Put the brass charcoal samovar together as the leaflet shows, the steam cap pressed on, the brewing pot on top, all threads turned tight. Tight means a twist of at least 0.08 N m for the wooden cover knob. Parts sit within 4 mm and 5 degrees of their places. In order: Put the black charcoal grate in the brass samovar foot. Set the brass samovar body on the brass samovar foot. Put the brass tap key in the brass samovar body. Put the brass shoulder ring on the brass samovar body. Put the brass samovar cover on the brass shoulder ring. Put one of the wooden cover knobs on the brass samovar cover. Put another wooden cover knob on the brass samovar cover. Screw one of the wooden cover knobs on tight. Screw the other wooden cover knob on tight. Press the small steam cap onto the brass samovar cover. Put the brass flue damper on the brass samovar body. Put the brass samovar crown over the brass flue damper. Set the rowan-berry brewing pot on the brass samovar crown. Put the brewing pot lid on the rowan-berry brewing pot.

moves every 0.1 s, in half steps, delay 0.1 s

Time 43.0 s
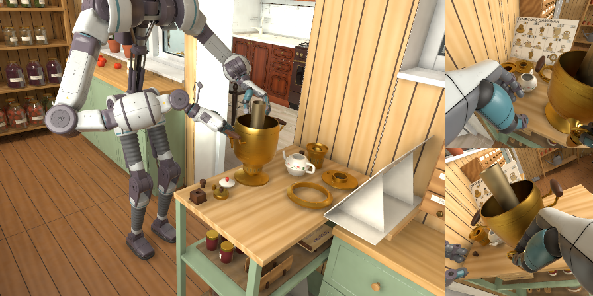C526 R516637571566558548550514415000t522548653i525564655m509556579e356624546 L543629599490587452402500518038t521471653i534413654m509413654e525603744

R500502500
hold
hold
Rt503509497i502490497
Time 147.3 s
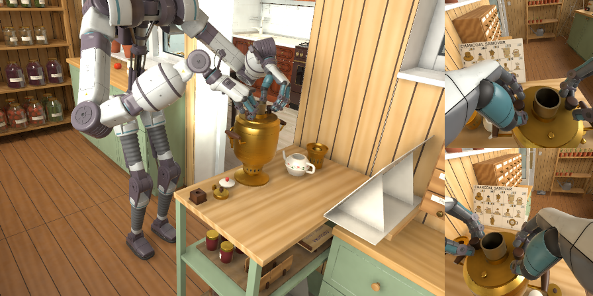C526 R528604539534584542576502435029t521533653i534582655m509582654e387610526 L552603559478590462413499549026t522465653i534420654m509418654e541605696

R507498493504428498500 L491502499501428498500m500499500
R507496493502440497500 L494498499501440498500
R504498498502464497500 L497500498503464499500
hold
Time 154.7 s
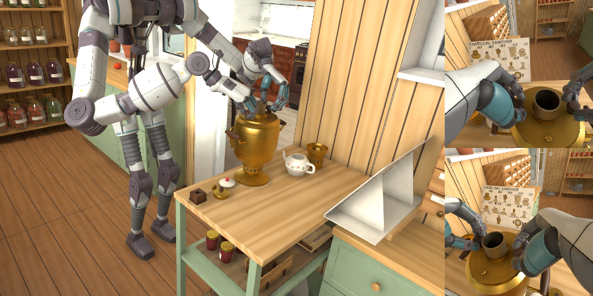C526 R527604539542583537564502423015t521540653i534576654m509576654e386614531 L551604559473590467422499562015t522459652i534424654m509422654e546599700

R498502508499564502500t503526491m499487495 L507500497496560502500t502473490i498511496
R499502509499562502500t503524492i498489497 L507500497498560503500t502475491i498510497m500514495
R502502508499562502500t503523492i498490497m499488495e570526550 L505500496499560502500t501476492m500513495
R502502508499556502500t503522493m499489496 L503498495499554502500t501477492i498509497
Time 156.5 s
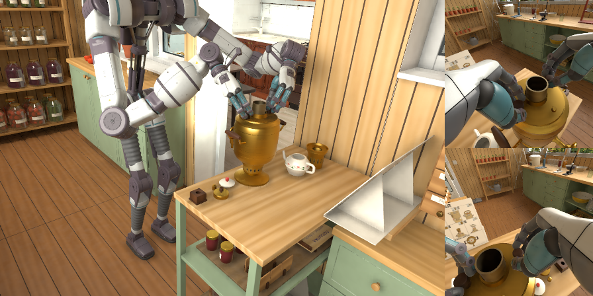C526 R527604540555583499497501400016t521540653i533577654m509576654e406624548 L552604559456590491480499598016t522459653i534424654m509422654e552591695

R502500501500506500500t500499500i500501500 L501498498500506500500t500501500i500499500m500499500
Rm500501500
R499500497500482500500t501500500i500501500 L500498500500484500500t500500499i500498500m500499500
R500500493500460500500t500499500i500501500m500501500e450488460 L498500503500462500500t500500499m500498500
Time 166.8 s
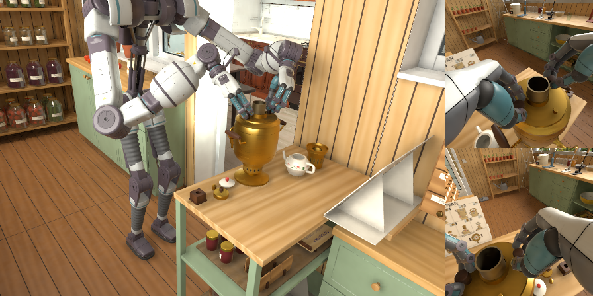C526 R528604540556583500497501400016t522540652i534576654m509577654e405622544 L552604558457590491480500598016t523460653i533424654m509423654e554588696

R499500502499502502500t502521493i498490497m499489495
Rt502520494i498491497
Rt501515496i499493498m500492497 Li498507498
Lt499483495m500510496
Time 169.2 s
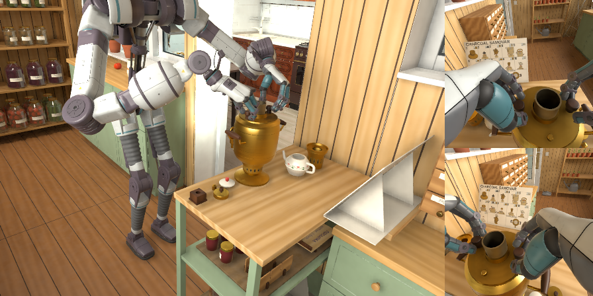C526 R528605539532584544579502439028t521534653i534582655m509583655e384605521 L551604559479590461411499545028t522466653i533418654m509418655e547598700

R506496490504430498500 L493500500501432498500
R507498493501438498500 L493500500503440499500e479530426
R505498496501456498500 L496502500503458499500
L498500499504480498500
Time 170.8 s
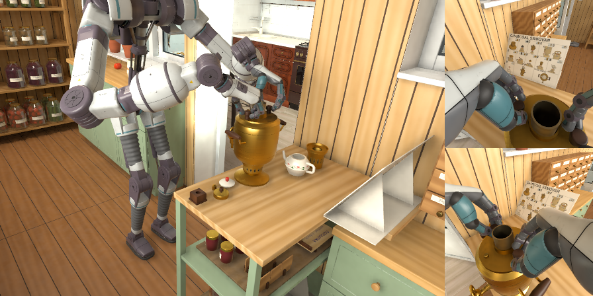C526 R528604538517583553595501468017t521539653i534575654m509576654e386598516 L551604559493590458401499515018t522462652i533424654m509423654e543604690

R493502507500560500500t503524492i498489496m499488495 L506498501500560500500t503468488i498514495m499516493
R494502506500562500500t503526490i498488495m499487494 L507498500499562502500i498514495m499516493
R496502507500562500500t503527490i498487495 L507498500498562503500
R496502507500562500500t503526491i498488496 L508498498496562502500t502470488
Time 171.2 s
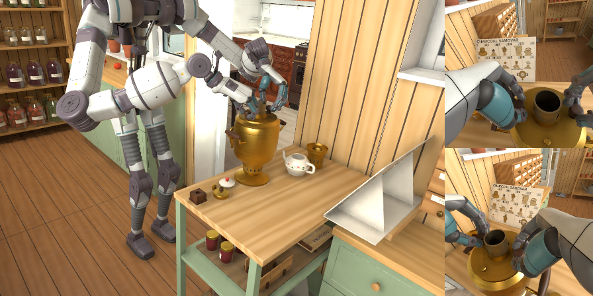C526 R527604539538583541572501431015t521540652i534575654m509576654e382606522 L551605559475591465417498555015t523460652i534425653m508424654e548595701

R498500508499562502500 L508498498497564501500t501472489m499515494
R498502508499562502500t503525491 L507498497497564501500t501473490i498513496m500514494
R499502509499562502500 L507498497499562502500t501474491i498512496
R499502509499562502500t503523492i498489496m500489496e568536551 L507498497499562502500t500476491m500513494
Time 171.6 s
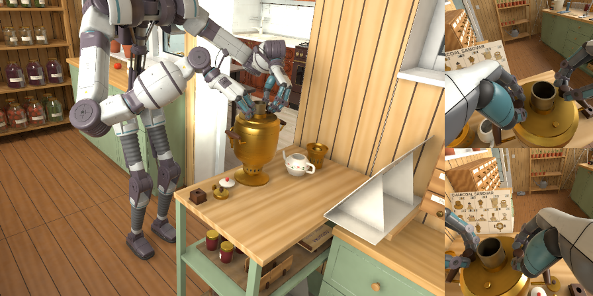C526 R527604539552583521535501406016t521539652i534575654m509576654e391615532 L552605559462590479449499586015t523460652i534425654m509424654e553588703

R499502509499558502500i498490496e572528547 L505498496499558502500t500477492i498511496m499512495
R500502507499552502500t502522493e568520542 L503498495499550502500t500478492i498510496
R501502505499538502500i498490497m499490496 L502498497499536502500t499479493i498510497m499511496
L501498498499518502500
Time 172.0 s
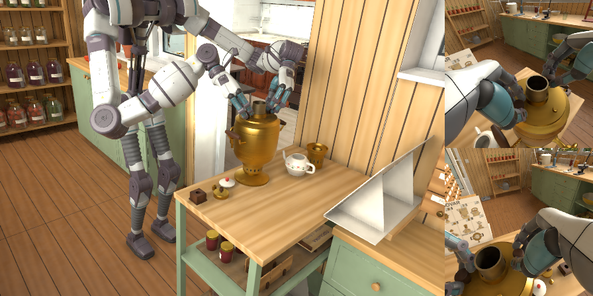C526 R527604540556583501500501400016t522539653i533576654m509576654e403620540 L552604559457590493482499598015t523460652i534425654m508424654e555586696

Lt499482494i498508497m500510496
Lt499487496i499506498m500508497
Rt502521493
Rt502520493i499490497 Lt499486496
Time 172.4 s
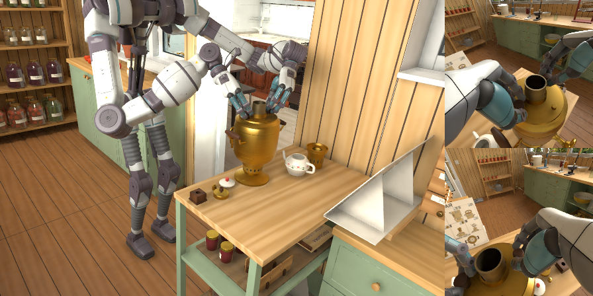C526 R527604540555583499498500400016t522539652i533576654m509576654e404620541 L552604559456590494484499599016t522460652i534424654m508424654e555586696

R500500500500502500500t501510497i499495498m500495498 L501498498500502500500t499493498i499503499m500504498
R500500500500506500500t500500501i499500500m500499500 L501498498500506500500t500499500i499500500m500501500
R502500501500506500500t500499500i500501500m500501500 L501498498500506500500t500501500i500499500m500499500
R501500503500506500500i500501500 L500498500500506500500
R500500500500494500500t500500499i500501500m500501500 L499498502500494500500i500499500m500499500
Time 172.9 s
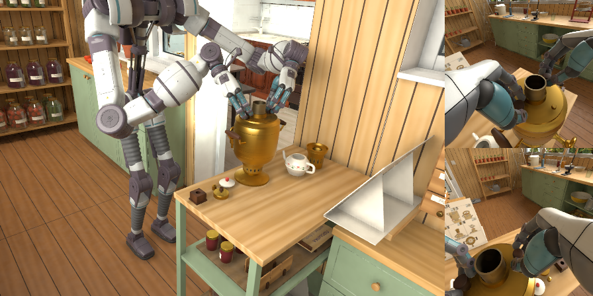C526 R527604540555583498495500400019t521537653i533577654m509577654e406620542 L552604558456590496488499599019t523462653i533423654m508423654e556585694

R499500497500472500500i500501500m500501500 L498498503500472500500t500500499i500499500m500499500
R500500493500450500500t500497500i500503500m500504500e435480453 L497500505500450500500t500502500i500497500m500497500
R498500492500436500500 L494500506500434500500t500502500
R499498490500430500500t500498500 L492500505498428499500i500499500
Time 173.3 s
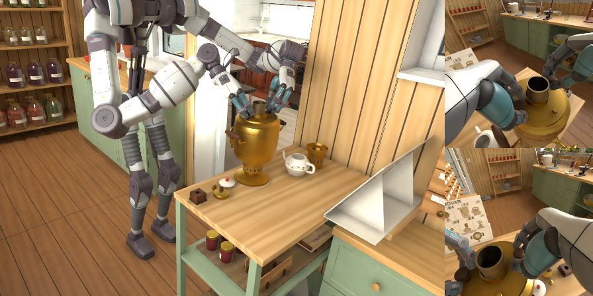C526 R528604540554584510518500402023t521536653i534579654m509580654e395617534 L552604559458590486464498593023t522464652i534421654m508421654e554587702

R502498489501428498500i500502500 L494502506499426497500m500499500
R504498490502426497500m500501500e437444438 L495502504501426498500
R504498490504426498500e452440440 L495502501500426500500
R503496488504428498500 L493500500501426498500
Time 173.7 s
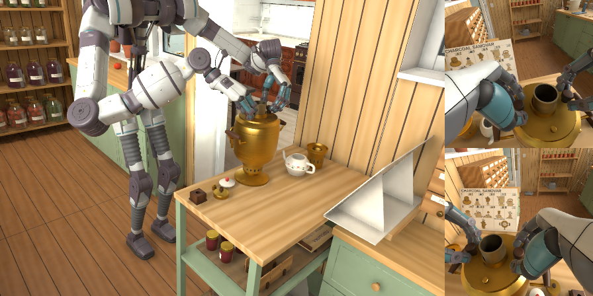C526 R528605539541584535565501424027t521535652i534582654m509582654e384606522 L551604559471590467422498563025t522465653i534421654m508419654e550593703

R505496489504428498500t500499501 L490502501501426498500i500499500m500499500
R506498490501432498500 L493500500501430498500i500498501
R507496493501440498500 L494500499501438498500t499501501m501499500
R505496496504458498500 L496500500504456498500
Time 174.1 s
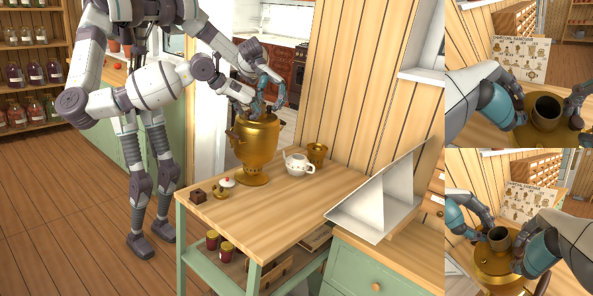C526 R527605539519584551593501464028t521534653i534582654m509582654e385597514 L551604559491589456401498517026t522465653i534419655m508418655e544602690

R504496498504480498500 L496502500504478498500i500499500
hold
hold
R499500502500500500500
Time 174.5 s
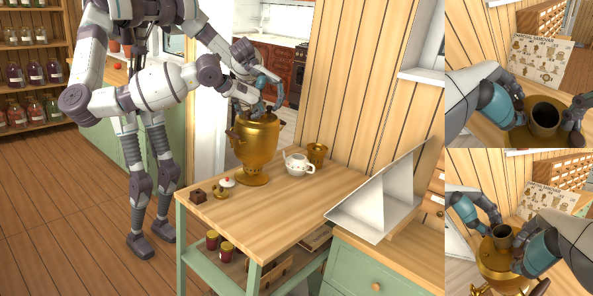C526 R528604538512583555597501477028t521534653i534582654m509582654e387596514 L551604559498590457400499502028t521466654i534418655m509418655e543604686

R500502500500498500500t500504500i500497500m500497500 L503500499500498500500t500495500i500504500m500504500
R503502499500496500500t500506500i500496500m500496500 L504500498500496500500t500494500i500506500m500505500
R503500499500494500500i500496500m500496500 L501500498500494500500t500494500m500505500e502496492
R502500501500494500500t500504500i500495500m500496500 L500500500500494500500t500497499i500501499m500501499
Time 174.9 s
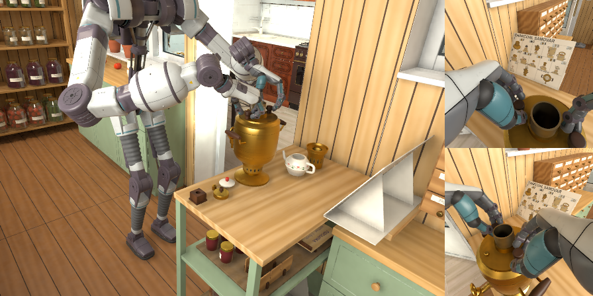C526 R528604538511583555598501479021t521537653i534579655m509579654e388595514 L551604559499590457400499500020t521462654i534422655m509421655e543604685

R499500502500504500500t500506498i500498499m500498499 L500500500500504500500t501489496i499504498m499505497
R496500502500520500500t502519494i499492497m500493497 L503502499500522500500t502482494i499507497m499508496
R495500501500534500500t503530488i498487495m499488494 L504500500500540500500t503480493i499508497m499509496
R495500504500544500500t503528490 L505498503500550500500t502479493i499509497m500510496
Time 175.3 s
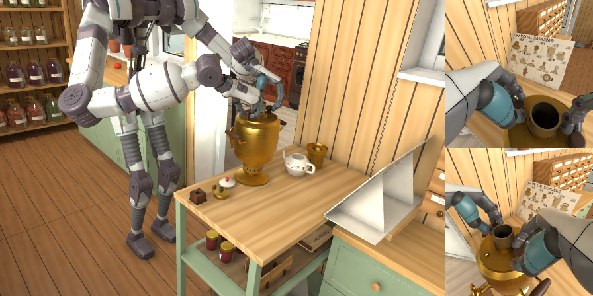C526 R528604538515583554596501472017t521540653i534577654m509578654e385597515 L551604558496590457400499509017t522460653i534423654m509422654e545602690

R495500504500548500500t504528489i498486495m499486494 L506500501500556500500t503473490i498512496m500513495
R495500504500550500500t504528489i497485495 L507500500499558502500t503470488i498514496m499515494e524460561
R495502504500550500500 L507500500499558502500t503468487i497514495
R497500505499550502500t504527490m500487495 L507500500499556502500t503469487
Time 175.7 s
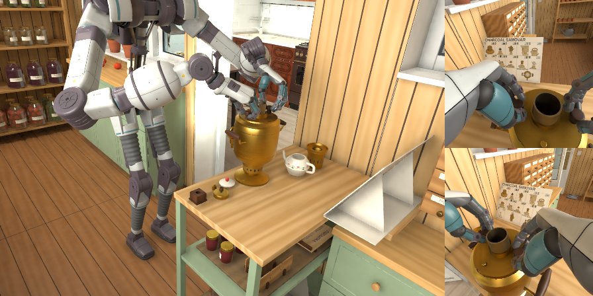C526 R527604539533583546580501440015t521542652i534577654m508577653e381602519 L551604559479591463412499547015t522459652i534424654m508422653e549594701

R497502505499550502500 L505500499499556502500t503470488
R497500505497550501500t504525490i498486495m500488495 L507500500498558503500t502472489i498512496m500513495
R497500505497550501500t504524491 L505500499498558503500t502473490
R499500506499550502500i498487496m500489496 L507500497497556501500t502474490m500512495
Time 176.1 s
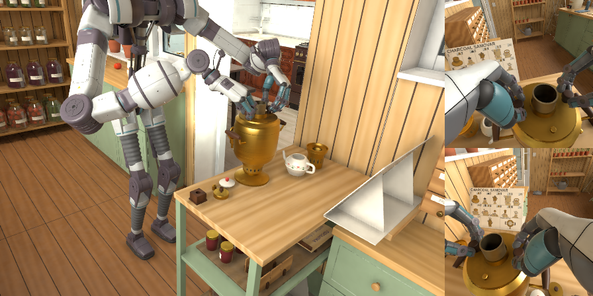C526 R527604539546583531554501416015t521542652i534577654m508577654e386610526 L551604559465590474438498578015t522459652i533424654m508423653e553587704

R499500506500550500500t503523492e551532538 L507500497499556502500t501475491i499511497
R499500506500550500500 L505500496499556502500t501476491m500511496
R500502504499548502500t503522493 L503500495499554502500
R501500505499542502500 L502500497499548502500t500477492i498510497
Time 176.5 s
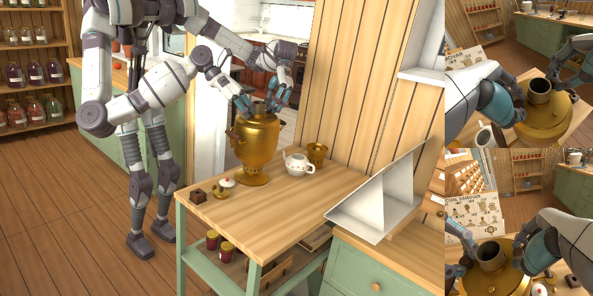C526 R527604539555583513521501402015t521541653i534577654m508577654e396617535 L552604559458590489473499596015t522459652i534424654m508422654e556584698

R501500505499530502500t503521493i497489496m500491496e543506522 L502500497499534502500t500478493m500511496
Rt503521493 Lt500479493i498509497m500510496
R500500500t503519494i498490497m500492497 Lt500480493
R498500499499500502500 Lt500483494i499507497m500508497
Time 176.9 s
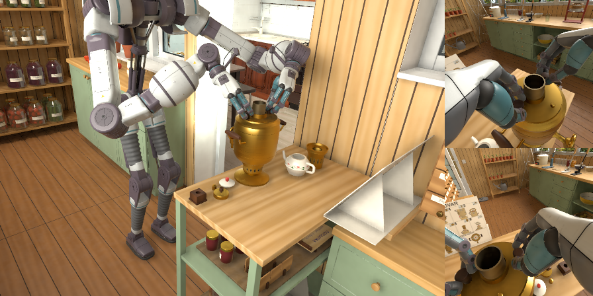C526 R527604540556583502503501400016t521541653i533577654m508577654e401618538 L552604558456590497492500600016t522459653i534424654m508422654e556584694

Lt499488496i499505498m500506498
L500500500500502500500
Lt499486495m500507497
Lt499484495i498507498m500508497
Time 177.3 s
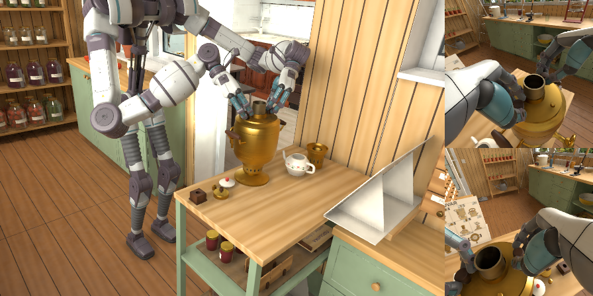C526 R527604540555583502503500400016t521541653i534577654m508577654e402618537 L552604558456590497493500600016t522459653i534424654m508422654e556584694

R500500500500502500500t501509498i499495499m500496499 Lt500492498i499503499m500504499
R500500500500504500500t500501500i500499500m500499500 L500498500500504500500t500500501i501500500m500500501
R502500501500506500500t500499500i500501500m500501500 L502498501500506500500t500501500i500499500m500499500
R502500501500506500500 L500498500502506501500i500499500
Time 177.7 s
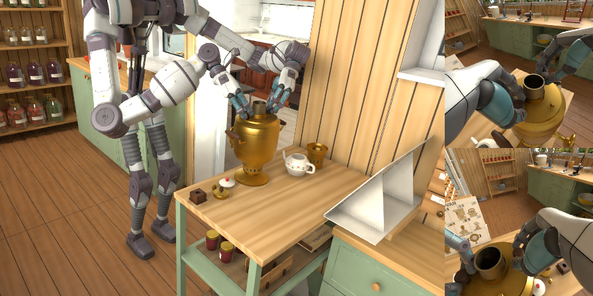C526 R527604540555583501501501400018t521539653i534578655m508577654e403618538 L552604558456590498495500600018t522461653i534423654m508421654e556584693

R501500498500494500500t500500499i500501500m500501500 L500500500502492501500t500500499m500499499
R500500496500472500500t500499500i500501500m500501500 L499500502500468500500t500501500i500499500m500499500
R499498495500452500500t500497500i500504500m500504500 L499500506500446500500t500502500i500497500m500497500
R498498492500438500500t500497500i500503500m500504500e426466445 L495500509500430500500m500498500
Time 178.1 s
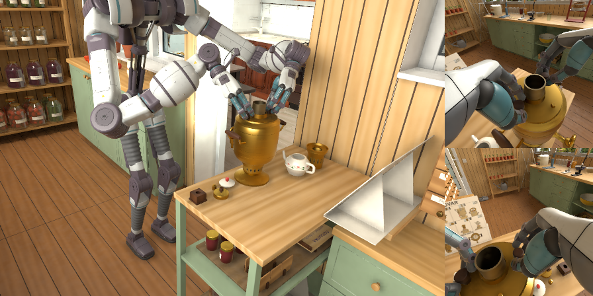C526 R528604539554584507512501401021t521538653i534579655m508579654e397616534 L552604559456590493481499598021t522462653i534422654m508420654e556584698

R499498490501432498500i500501500 L493498507498422499500m500499500
R502500489501430498500m500501500 L492500505499420497500t500502500
R502500492501430498500t500499500m500499500 L493502503501420498500t500502500i500499500
R504500490503430499500t500499500i499501500m501499500 L493502503500420500500
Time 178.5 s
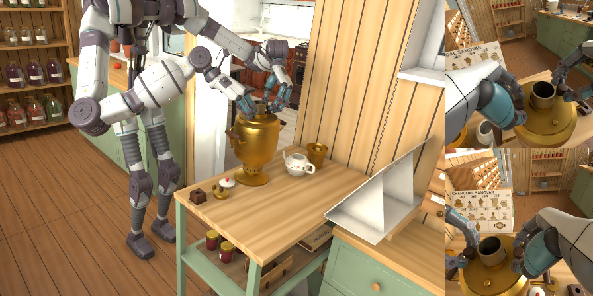C526 R527604539544584531557501418026t521535653i534581655m508583654e384607523 L551604559467590472433498574025t521464653i534419654m508418654e553588705

R504498490504434498500 L493500503499424497500
R505498491504442498500 L493500500501434498500t500501500
R503498495502458497500e500466474 L494500499501452498500
L496502500501476498500
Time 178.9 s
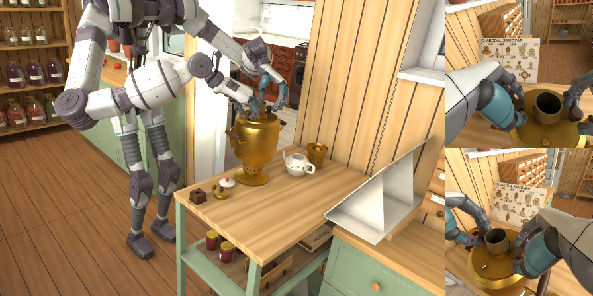C526 R528604539526584548587501450027t521534653i533582655m509582654e382598515 L551604559484590458405498532027t521466653i534418654m508418654e548597697

R500498500501494498500
L501500503
hold
hold
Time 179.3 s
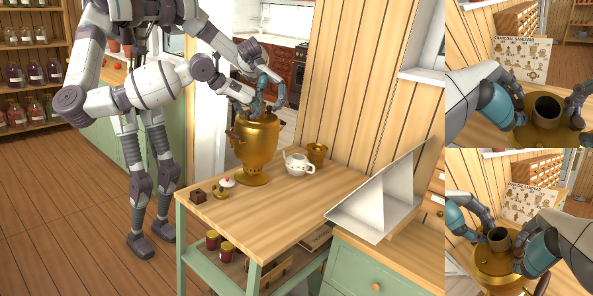C526 R527604539525583550589501455027t521534653i533582655m509582654e382597515 L551604559488590458403499526027t521466653i534418654m508418654e547598696

hold
L499502497
hold
hold
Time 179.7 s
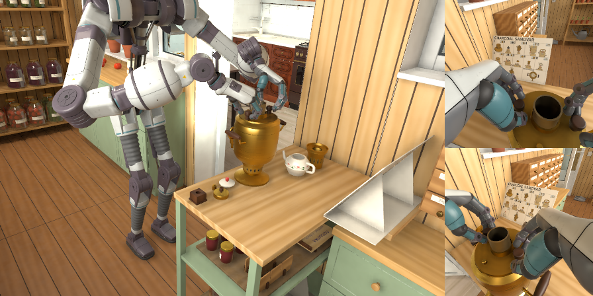C526 R528604538525583550589501455027t521534653i533582655m509582654e382597515 L551604559488590458404499526027t521466653i534418654m508418654e547598695

hold
Rt500503500i500496500m500497500 Lt500497500i500502500m501502500
Rt500504500i500495500m500495500 Lt500496500i500503500m501504500
Ri500495500 Lt500496500
Rt500503500i500495500m500501500 Lt500496500i500503500m500498500
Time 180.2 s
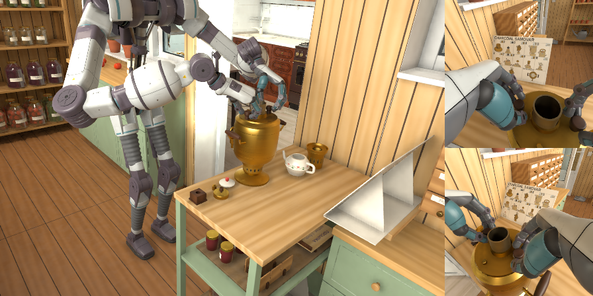C526 R528604538525583550589501455021t521537653i533578655m509578655e382597515 L551604559488590458404499526022t521463653i534421654m509421654e547598695

Rt501504499i500497499m500498499 L500500500t500497500i500503500
Rt502515495i499493497m499492497 Lt500501500i500503500
Rt502519494i499491496m499490496 Lt501495499i499501500m500503500
Rt502521493i498490496m499490496 Lt502483495i498506498m499509498
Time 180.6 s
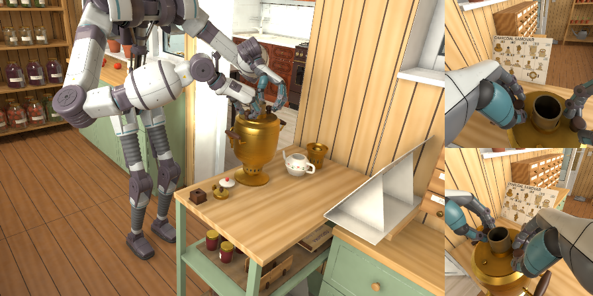C526 R528604538525583550589501455017t521539652i534576654m509577654e382597515 L551604559488590458404499526021t521462653i534423654m509419654e547598695

Rt503522493i498489497m500490496 Lt503472490i498511496m499514495
Lt503472489i498514495m499513495
R498500499502508501500m500489496 L503498499500508500500t502478492i499512496m500510496
R500500500502520501500 L505496499501522498500e514478523
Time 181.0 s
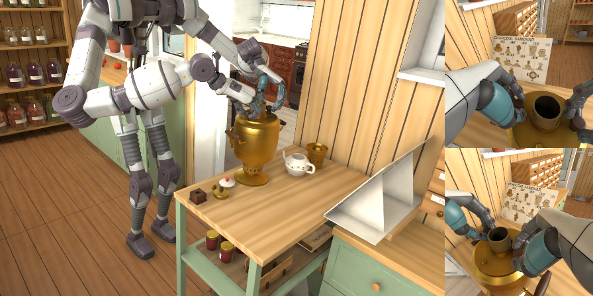C526 R528604538525583550588501453016t521540652i533576654m509577654e382598515 L551604559487590458404499528016t522458652i534423654m509422654e548597696

R499500502500530500500 L509496501501532498500t502477492i498512496m500511496
R498500503500534500500t502521493m499491496 L506496501500536500500t503474490i497513495m499512495
R498502503500536500500t502520494i499490497 L504498500499536502500t502471489i497515495m499513495
R496502502499536502500 L505498499499536502500t502470488
